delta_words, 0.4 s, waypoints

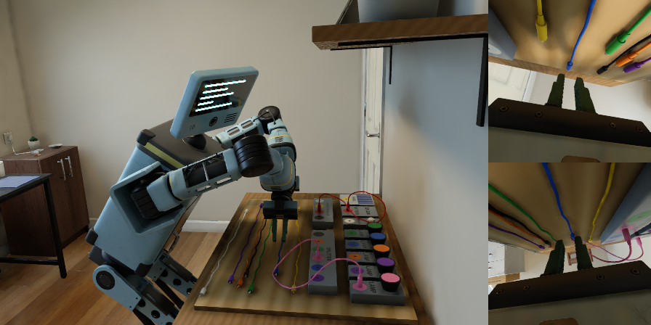R 80 556 1182, -13 68 -72, 98 1 -18, 19. L 148 555 1599, 13 69 71, -98 0 18, 19. Base. Camera 631, -1 25 97, 100 6 0

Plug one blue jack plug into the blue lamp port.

R left 1 down 3 near 2 tipnear 1 L right 9 down 47 away 44 tipaway 1 ccw 1 B500500500
